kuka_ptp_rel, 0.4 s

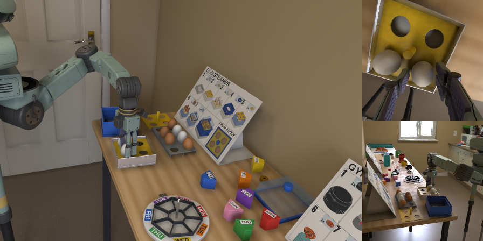R joints -32 109 77 125 67 89 -100, 531 -211 64, 0 0 -100, 9 -100 0, 50. Torso joints 619. Base. Camera 78 -1104 716, 55 70 -46, 82 -57 11

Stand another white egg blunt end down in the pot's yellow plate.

PTP_REL {A1 -0.30, A2 2.11, A3 -4.78, A4 -3.92, A5 -4.28, A6 3.97, A7 1.63}
